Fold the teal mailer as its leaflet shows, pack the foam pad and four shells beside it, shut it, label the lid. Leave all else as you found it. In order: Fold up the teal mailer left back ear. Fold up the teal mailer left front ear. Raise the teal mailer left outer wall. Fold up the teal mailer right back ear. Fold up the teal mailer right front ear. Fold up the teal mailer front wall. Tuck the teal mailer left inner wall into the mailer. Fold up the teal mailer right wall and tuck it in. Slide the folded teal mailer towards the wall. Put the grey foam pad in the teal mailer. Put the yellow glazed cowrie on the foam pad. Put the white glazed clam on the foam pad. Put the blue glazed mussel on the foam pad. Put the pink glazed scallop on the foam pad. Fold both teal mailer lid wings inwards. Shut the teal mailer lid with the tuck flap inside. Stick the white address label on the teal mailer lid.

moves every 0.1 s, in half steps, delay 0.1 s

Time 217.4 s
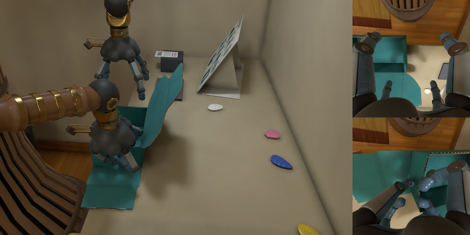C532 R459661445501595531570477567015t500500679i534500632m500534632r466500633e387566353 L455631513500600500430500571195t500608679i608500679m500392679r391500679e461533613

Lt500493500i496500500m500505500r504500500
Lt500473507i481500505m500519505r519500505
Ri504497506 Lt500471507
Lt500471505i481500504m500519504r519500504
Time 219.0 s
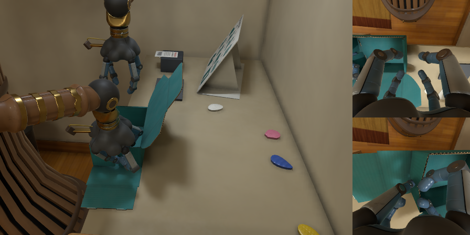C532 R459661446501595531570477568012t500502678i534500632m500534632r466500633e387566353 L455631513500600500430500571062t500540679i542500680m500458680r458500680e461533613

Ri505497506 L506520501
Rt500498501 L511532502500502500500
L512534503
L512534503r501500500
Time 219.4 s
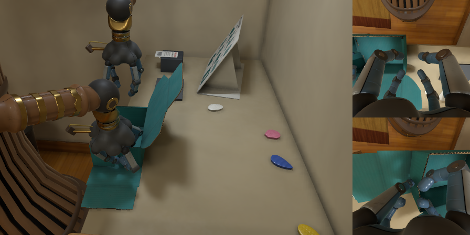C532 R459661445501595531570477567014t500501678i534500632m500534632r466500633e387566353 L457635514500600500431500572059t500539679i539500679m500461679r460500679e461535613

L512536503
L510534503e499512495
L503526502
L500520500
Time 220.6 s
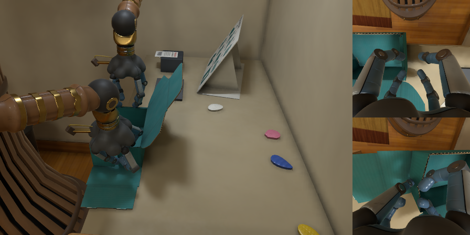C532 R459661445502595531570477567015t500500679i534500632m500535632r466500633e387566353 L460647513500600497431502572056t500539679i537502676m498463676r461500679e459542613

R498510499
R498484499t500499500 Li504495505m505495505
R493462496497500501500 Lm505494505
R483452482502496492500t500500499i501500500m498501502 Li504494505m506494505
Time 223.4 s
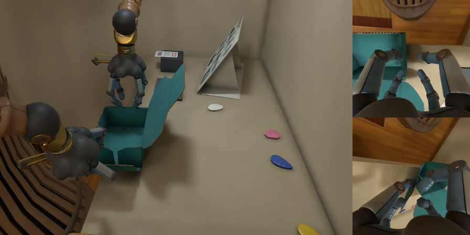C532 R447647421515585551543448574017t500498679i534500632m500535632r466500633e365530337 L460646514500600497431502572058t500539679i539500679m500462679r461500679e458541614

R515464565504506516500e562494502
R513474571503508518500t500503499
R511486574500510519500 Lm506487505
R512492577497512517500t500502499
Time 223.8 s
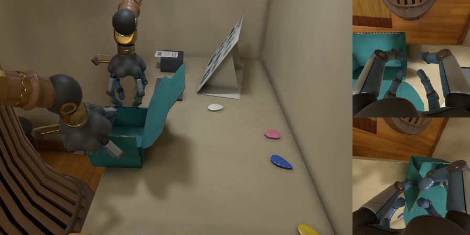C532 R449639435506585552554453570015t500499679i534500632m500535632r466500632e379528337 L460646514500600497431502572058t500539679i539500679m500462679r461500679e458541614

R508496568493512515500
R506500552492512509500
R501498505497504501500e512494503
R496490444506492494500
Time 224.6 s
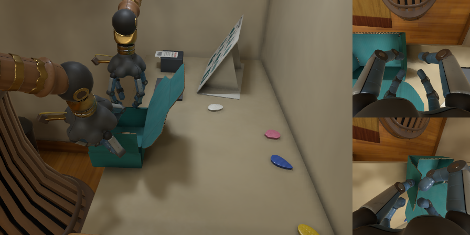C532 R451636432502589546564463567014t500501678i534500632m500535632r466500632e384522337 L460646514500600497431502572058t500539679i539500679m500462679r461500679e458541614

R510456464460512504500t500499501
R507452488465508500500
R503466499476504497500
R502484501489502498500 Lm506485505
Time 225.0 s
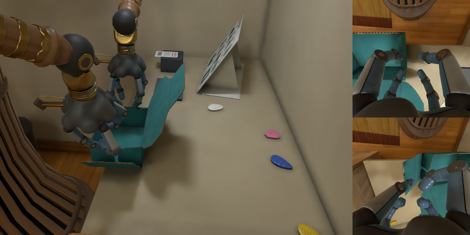C532 R452628422503598522572483568015t500500679i534500632m500535632r466500632e392506338 L460646514500600497431502572058t500539679i539500679m500462679r461500679e458541614

hold
hold
hold
Lm506485505
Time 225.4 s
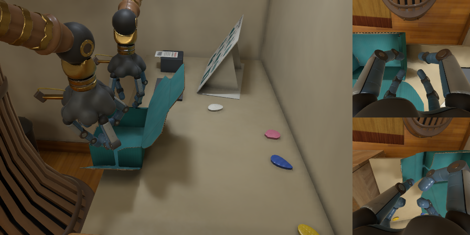C532 R453626421504598517572485568015t500500679i534500632m500535632r466500633e394504339 L460646514500600497431502572058t500539679i539500679m500462679r461500679e458541614

hold
R501500503
Li505493503
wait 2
Rt500499500i500500501m500500501r500500501
Rt500481507i505500515m500505515r494500515 Lm505484505
Rt500444513i527500539m500527539r473500539
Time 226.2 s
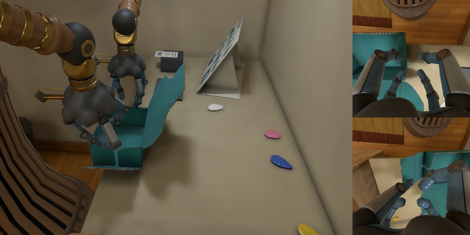C532 R453626421504598517572485568016t500499679i535500633m500535633r466500633e395504339 L460646514500600497431502572058t500539679i539500679m500462679r461500679e458541614

Rt500417507i558500545m500558545r442500545
Rt500418496i564500531m500564531r436500531
Rt500441487
Ri525500499m501525499r475500499
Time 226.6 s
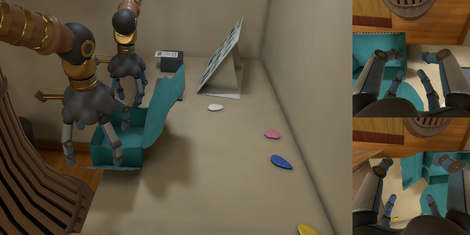C532 R453626421504598517572486568164t500410687i594500681m499594681r406500681e395504339 L460646514500600497431502572058t500539679i539500679m500462679r461500679e458541614

hold
hold
Ri502500499m500502499r498500499
Rt500504500i501500499r499500499
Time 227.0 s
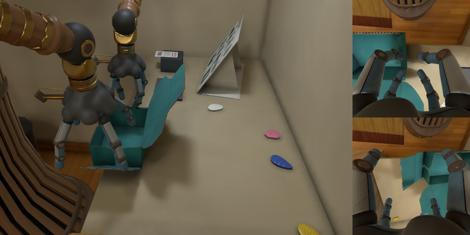C532 R453626421504598517572486568195t500391679i609500679m500609679r391500679e395504339 L460646514500600497431502572058t500539679i539500679m500462679r461500679e458541614

Rt500518506i488500504m500488504r512500504 Lm505483505
Rt500518506i488500504m500488504r512500504
Rt500518505i488500504m500488504r512500504
Rt500519504i488500503m500488503r512500503
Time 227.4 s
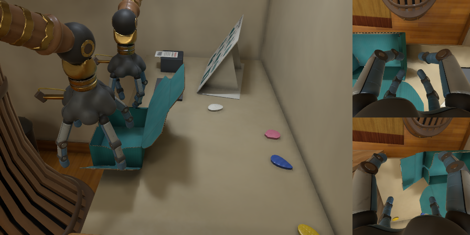C532 R453626421504598517572485568173t500407684i600500682m500600682r400500682e395504339 L460646514500600497431502572058t500539679i539500679m500461679r461500679e458541614

Rt500519503i488500503m500488503r512500503 Li505494503
Rt500519502i488500502m500488502r512500502
Rt500519501i488500502m500488502r512500502
Rt500515500i488500502m500488502r512500502
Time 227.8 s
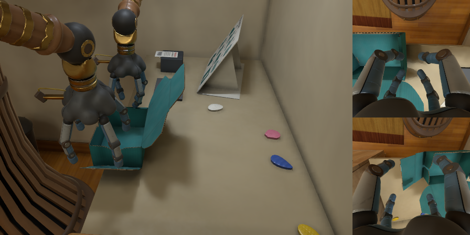C532 R453626421504598517572485568137t500430687i587500685m500587685r414500685e395504339 L460646514500600497431502572058t500539679i539500679m500461679r461500679e458541614

Rt500511499i488500501m500488501r512500501
Rt500506499i488500501m500488501r512500501
Rt500506498i488500500m500488500r512500500
Rt500507498i488500500m500488500r512500500
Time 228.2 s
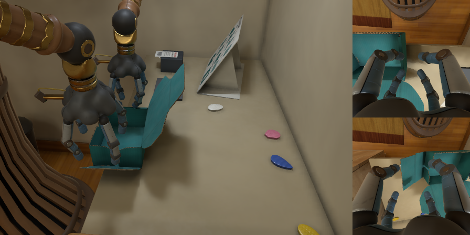C532 R453626421504598517572485568110t500444687i573500687m500573687r427500687e395504339 L460646514500600497431502572058t500539679i539500679m500461679r461500679e458541614

R502504492t500507497i488500499m500488499r512500499
R509516459506500501500t500507497i488500499m500488499r512500499
R515528429512500503500t500506497i488500499m500488499r512500499 Li504495504
R517534417515498502500t500507496i490500498m500489498r510500498
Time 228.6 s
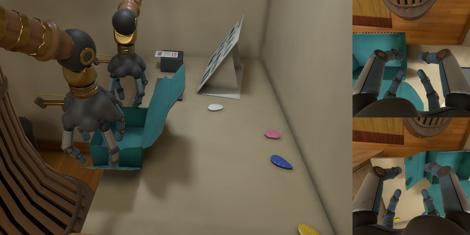C532 R454628416503598520572484567086t500453683i559500686m500559686r442500686e392504338 L460646514500600497431502572058t500539679i539500679m500461679r461500679e458541614

R518534420513498501500t500507496i492500498r507500498e461524491
R514536434511500502500i495500498m500495498r505500498e475526494
R511542455508500502500t500502499i495500498m500495498r505500498
R504548481i495500498m500495498r505500498
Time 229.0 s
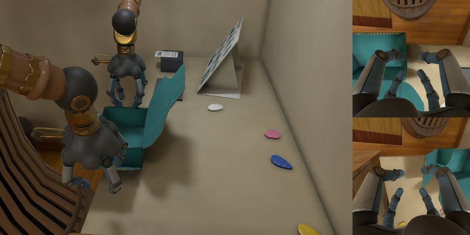C532 R458636400501595530572479566069t500460679i549500684m500549684r451500684e383509336 L460646513500600497431502572058t500539679i538500679m499461679r461500679e458541614

R501550498i495500498m500495498r504500498 Li506495504
R500552507i496500498m500496498r504500498
R500552507i496500498m500496498r504500498e517534506
R499552509i497500498m500497498r504500498e515536507
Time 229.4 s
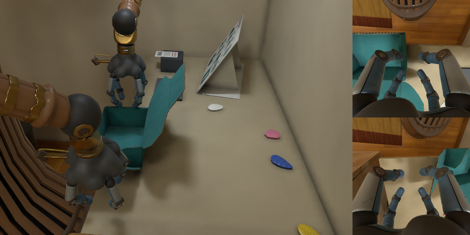C532 R458648399500595531572478566064t500460679i544500681m500544681r456500681e384518337 L460646514499600497431502572059t500539679i538500679m500461679r461500679e458541614

R501544514i497500498m500497498r504500498e516534508
R500520535501500498500e517518506 Li507496504
R501494552503500499500 Li507496503
R500480558504500500500 Lm506483506
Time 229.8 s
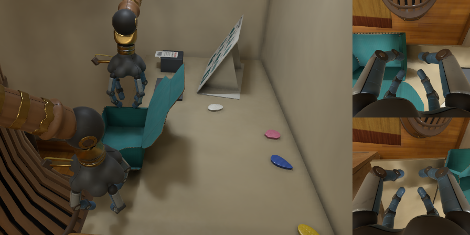C532 R458655404501595532572477566060t500460679i540500679m500540679r460500679e387525338 L460646514499600497431502572059t500539679i538500679m500461679r461500679e458541614

R500476558507500500500
R500476558507500500500
R501476557507500500500i499500500e512502503
R501476557509500501500e514502504
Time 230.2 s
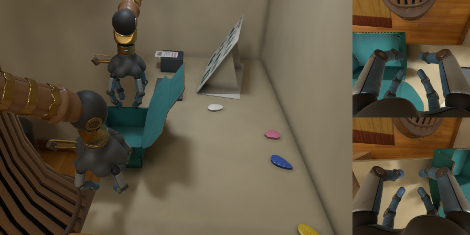C532 R458650417501593536572474565060t500460679i540500679m500540679r460500679e390525339 L460646514500600497431502572058t500539679i539500679m501461679r461500679e458541614

R501478557510500499500e511508504 Lm504483506
R501484561513500498500
R501492561514500499500
R501494561514500499500i501500500
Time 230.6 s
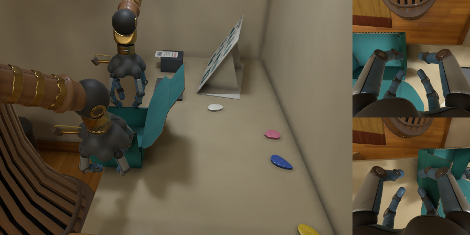C532 R459646430501590544572469562060t500460679i539500679m500540679r460500679e392527340 L460646514500600497431502572058t500539679i539500679m501461679r461500679e458541614

R501496561516500500500 Lm504482506
R501498561516500500500e505538510
R502504559512500500500e514532511
R501516557498500499500e545516518 Lm503482506
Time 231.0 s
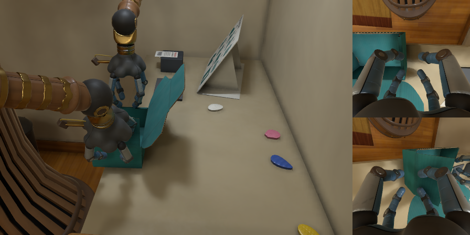C532 R459645443501585553572462559058t500460679i538498678m498537678r460500679e393535341 L460646514500600497431502572058t500539679i539500679m501462679r461500679e458541614

R500528551481500500500i505504502m503505502e573506526
R499528537468500502500i508505503m504507503
R499524521461500500500i508505503m503508503
R499520513458500500500i501500500m501507502
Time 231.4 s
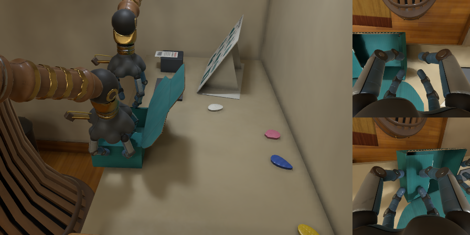C532 R459650451500592540572472564061t500460679i543502680m502541680r460500679e406537346 L460646514500600497431503572058t500539679i539500679m500461679r461500679e458541614

R500522512458500500500i497497499m497503501 Li505496504
R501528510458500500500m494497499
R501534510461500500500i493494498m495494498
R502542508471500499500t500500499i492493497m499493497r500501499
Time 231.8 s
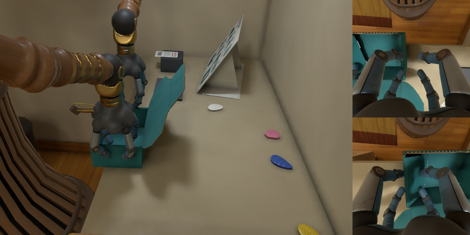C532 R459656453500599511572492569065t500460679i542501679m500544680r460499679e424538356 L460646514500600497431502572058t500539679i539500679m500461679r461500679e458541614

R501542505481500500500i491494497m500491497r500502499
R499536502t500502499m502497499 Lm503481506
R499524502t500503499i498500500m501500500r501503499e509512512 Li506496504
R499514502t500504499i504504502m501503501r503504499e506504506
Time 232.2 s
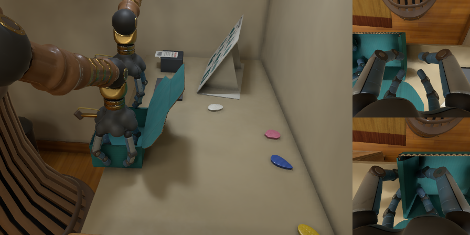C532 R459663453500600500572500570058t500459679i534496677m499537678r459500679e433544365 L460646514500600497431502572058t500539679i539500679m500461679r461500679e458541614

hold
Lm503481505
hold
Li507496504
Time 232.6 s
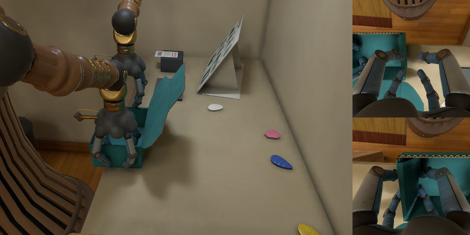C532 R459664453500600500572500570059t500460678i539501679m500539678r459501678e433545366 L460646514500600497431502572059t500539679i538500679m500461679r461500679e458541614

R502502501503500499500t500499501m500496501r498499501
R502500501507500500500
R501498498510500499500i499499500m500499500r499500500
R501498494512500500500t500508497i489500496m500492496r511501496 Lm504482506
R500500493512500500500t500516493i479500491m499482491r522501491
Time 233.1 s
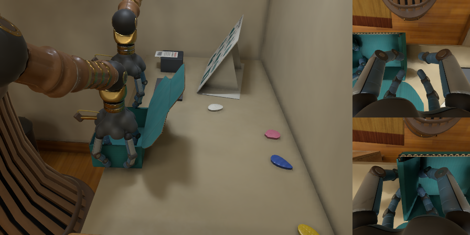C532 R459664453500600504572497570060t500458679i539500679m501538680r458499679e431544364 L460646514500600497431502572059t500539679i538499679m500461679r461500679e458541614

R500500493513500498500t500520491i473500487m499475488r528501488 Li508497504
R500498496513500498500i481499490m499482491r522501490
R500498496512500500500t500515494i487496495m498487495r519503492
R500498496512500500500i490494496m496490496
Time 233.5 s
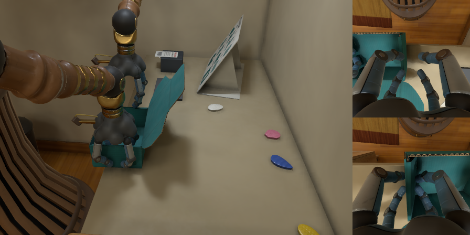C532 R459664452501599513572491569036t500468676i523503673m502524673r470498675e425544359 L460646514500600497431502572059t500539679i538500679m500461679r461500679e458541614

R500498496510500499500i490493496m495490496
R499498495510500499500i489492495m494490495r515505493
R499498495512500500500t500510495i488491494m493489494
R499500495512500500500r513506493 Li508498503m503482505
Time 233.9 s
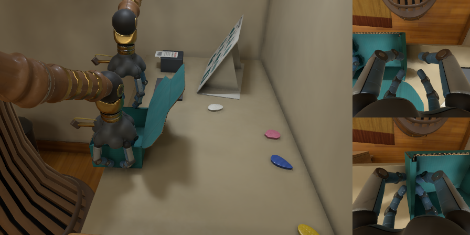C532 R459664451501598521572485568032t500472675i523503674m503524674r474497674e420543355 L460646514500600497431502572059t500539679i539500679m500461679r461500679e458541614

R499500495512500500500i489491494
R500498493512500500500
R499498495509500501500t500506497
Rr512506494 Li507498504
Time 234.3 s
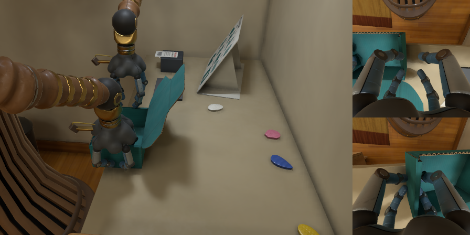C532 R459664450501596529572479566026t500476673i521501673m501522673r475498673e415542352 L460646514500600497431503572059t500539679i539500678m501461679r461500679e458541614

R499498497504498500500t500504498
R499498497505498499500 Lm502483506
R499498497505500499500
R499498497504500500500t500502499r512506494
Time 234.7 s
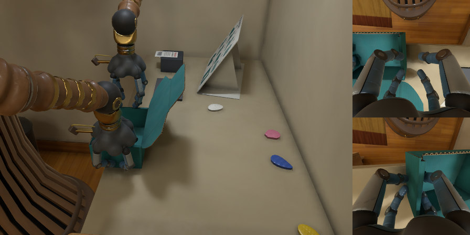C532 R459664450501595532572477566024t500477672i521500673m500521673r476499673e413542351 L460646514500600497431503572059t500539679i539500678m501461679r461500679e458541614

R499498497506500501500i490493494 Lm501483506
hold
R498498499505498499500
R497500501498498499500
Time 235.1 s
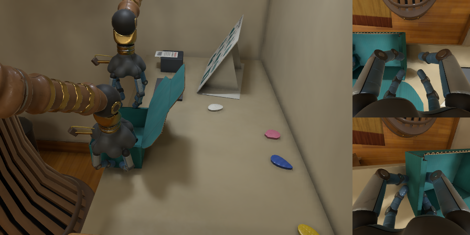C532 R459664449501594535572475565023t500478672i521499673m500520673r477499673e412542351 L460646514500600497431503572059t500539679i539500678m500461679r461500679e458541614

R498500503483498501500i492495495m497494496r511506494e535496516
R499500506471498501500m498494496 Li507499505
R499500509467500501500
R499502509467500501500 Li508499505
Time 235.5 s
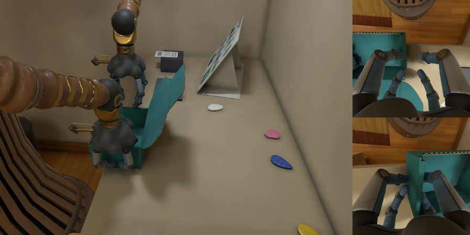C532 R459664449500597525572483567021t500479672i519498672m499519671r478499672e417542354 L460646513501600497431503572059t500539679i539500678m500461679r461500679e458541614

R499504509467498501500i494497497m499496498
R499504509472498500500i495497498m499497499
Rr509505494 Lm501484506
Rt500502499m500499500
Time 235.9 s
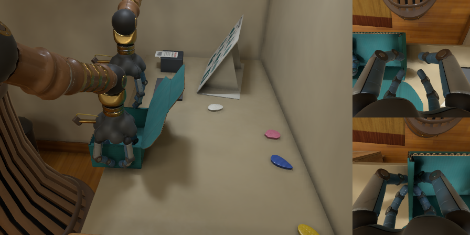C532 R459665450500600501572499569019t500478672i518497671m498517670r479500672e430544363 L460646513500600497431503572059t500539679i538499679m500460679r461500679e458541614

Rr509504495 Li509500504m501484505
Ri496498499 Lm501484505
R500502504498500499500t500509495i487498493m500490494r518504489
R498504503496500500500t500511493i483498490m500486492r521504486e514500511
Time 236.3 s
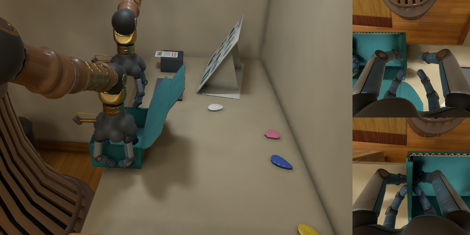C532 R459665450500600500572500569019t500478672i518497671m499517670r479500672e431544363 L460646513500600496431503572059t500539679i538500679m500461679r461500679e458541614

R498508503495500501500t500516492i478498487m500482490r526503483 Lm501485505
R497508505495500501500t500513493i481498489m500480487r524503485
R496510507494500499500t500512494m498481487r523504486
R496512507494500499500i482495489m496481486r521505487 Li509500504m500485505
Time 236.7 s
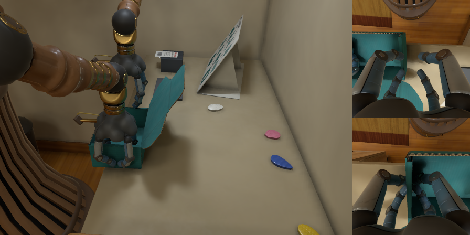C532 R459665449500600496572503569011t500482671i515500671m502513669r483499670e434544365 L460646513500600496431503572059t500539679i538500679m500461679r461500679e458541614

R497512505495500501500m495481486
R495512504t500512493i478500485m497483488r521502486 Li510500504
hold
hold
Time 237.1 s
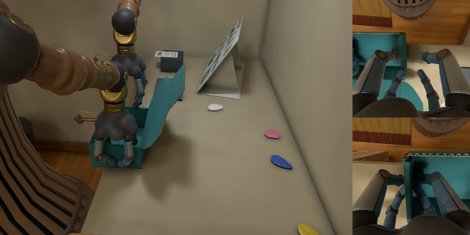C532 R459665449500600493573505569011t500481671i515501671m503512669r483498671e435544367 L460646513500600496431503572059t500539679i538500679m500461679r461500679e458541614

R500498500 Li510501504
hold
R501502503i479497485m496482487r518504488
hold
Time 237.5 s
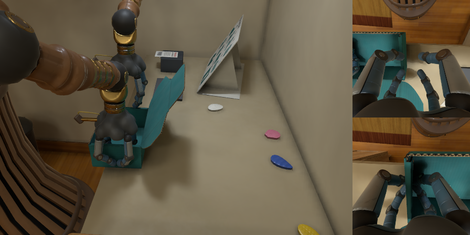C532 R459665449500600493572505569011t500482671i514502671m503513669r485497670e435544367 L460646513500600496431503572059t500539679i539500679m501461679r461500679e458541614

hold
R499500502500500500500
Rr518505488 Lm499485505
hold
Lm499486504
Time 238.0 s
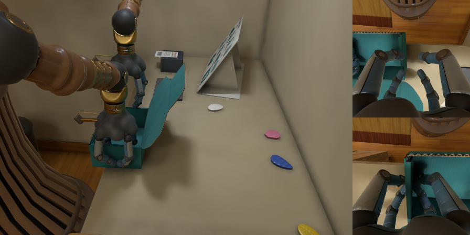C532 R459665449499600494572505569011t500482671i514502671m503513669r485497670e435544367 L460646513500600496431503572059t500539679i538500679m500461679r461500679e458541614

Rt500510495i482496487m496485489r516504490
Rt500504498i493498495m498494496r507502496
Rt500499500i501499500m499501500r499500500 Lm499486505
Ri502499500m499502500
Rt500498500i503499500m499503500r498500500 Li511501504
Rt500498500i503499500m499503500r498501500
R499500502t500495501i506499501m499506501r494501501
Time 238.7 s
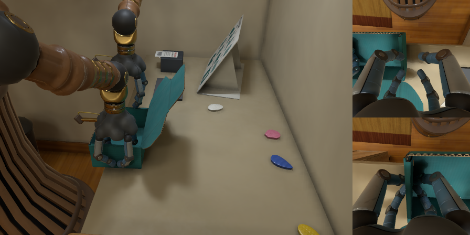C532 R459665449500600493572505569015t500480671i516502671m503515669r483496671e435544367 L460646513500600496431503572059t500539679i538500678m500461679r461500679e458541614

Rt500486505i517499505m498518506r485502505 Lm498486505
Rt500481507i518499506m498519508r482503507
Rt500487505i514499505m498516507 Li511501505
Ri508500503r492501503
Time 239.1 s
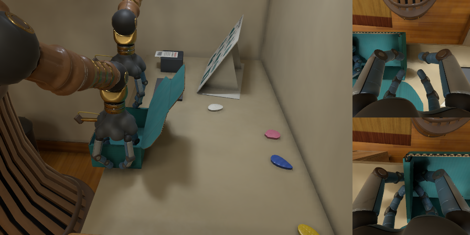C532 R459665449500600493572505569042t500467676i530501675m501529674r471498675e435544367 L460646513500600496431503572059t500539679i539500678m501461679r461500679e458541614

R499502502503500499500t500500501i504500502m499504502r496501502
R496504502505500499500t500500501m500503501
R496500502507500500500m500502501 Lm498487505
R497490501510500499500r499500500
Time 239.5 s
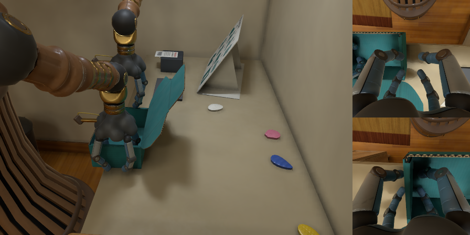C532 R459666449500600495572503569056t500462678i538500678m500537678r462500678e434544366 L460646513500600496431503572059t500539679i539500678m500461679r461500679e458541614

R500462500i501500500
R500432500
R500416500 Lm497487506
R498416499e505440484
